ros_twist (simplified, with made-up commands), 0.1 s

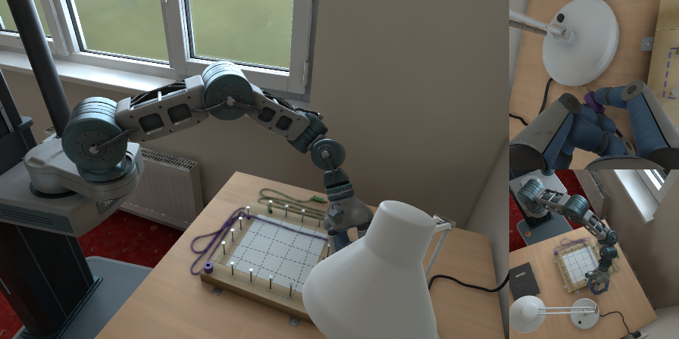R 773 6 47, 41 -51 -75, -47 59 -66, 0, tips 0 21 128, 14 0 156, 0 -19 96, -17 0 157. Base. Camera 670 -543 665, -21 79 -57, 97 25 0

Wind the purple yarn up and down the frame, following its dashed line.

twist: {linear: {x: -0.033, y: -0.169, z: 0.005}, angular: {x: 0.00, y: 0.00, z: 0.00}}
gripper: {position: 0.000}
thumb: {thumb_x: 0.000, thumb_y: 0.000, thumb_z: 0.000}
index: {index_x: 0.000, index_y: 0.000, index_z: 0.000}
middle: {middle_x: 0.000, middle_y: 0.000, middle_z: 0.000}
ring: {ring_x: 0.000, ring_y: 0.000, ring_z: 0.000}
cmd_vel: {linear: {x: 0.000, y: 0.000}, angular: {z: 0.00}}
